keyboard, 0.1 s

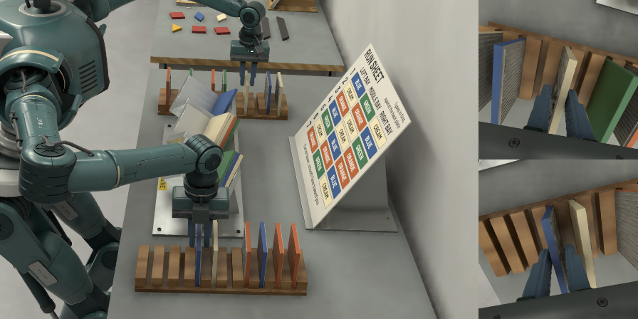R -21 889 1074, 1 100 0, 100 -1 4, 18. L 84 887 1821, 0 100 0, -100 0 -4, 18. Base. Camera 982, 4 54 84, 100 -7 0

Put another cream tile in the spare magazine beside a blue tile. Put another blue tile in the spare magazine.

R> x18 L> x18
